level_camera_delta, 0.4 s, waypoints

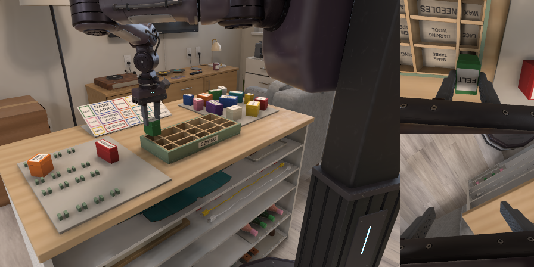R 552 299 1108, 0 100 0, -95 0 -31, 110. L -173 356 902, 0 100 0, -74 0 -67, 36. Base. Camera 467, 0 41 91, 100 0 0

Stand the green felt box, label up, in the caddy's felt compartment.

R499500500500500500500 L501512500500501500497 B500500500
